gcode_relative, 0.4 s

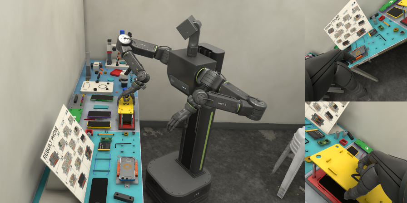R 427 -121 127, 10 16 -98, 93 -37 3, 54, tips 8 -4 104, 17 29 61, 3 97 105, -11 94 100, -16 28 52. L 386 323 206, 0 0 -100, -97 26 0, 81, tips 13 10 103, 18 -89 104, 3 -90 105, -11 -90 102, -24 -88 86. Base. Camera 1209 1214 1016, -52 -71 -48, -83 56 7

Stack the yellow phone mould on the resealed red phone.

T1 G91 G1 X-6.1 Y3.1 Z-6.0 A0.6 B-0.6 C0.0 S39.2
